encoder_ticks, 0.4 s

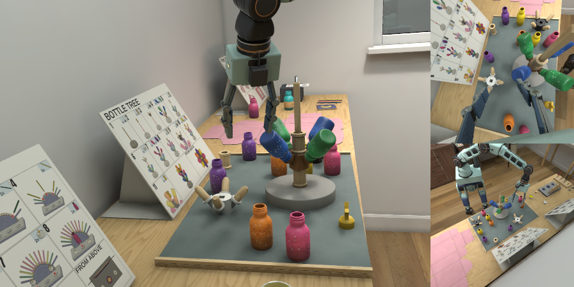R joints -50 53 0 58 -25 73 104, 521 419 223, 28 -28 -92, -71 -70 0, 75. Torso joints 413. Base. Camera 58 1218 458, 55 -79 -28, -83 -55 -8
1479,2652,2054,2713,1768,2873,3232,75,413,0,0,2048

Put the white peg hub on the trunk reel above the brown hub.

1509,2752,2071,2691,1714,2713,3068,75,413,0,0,2048
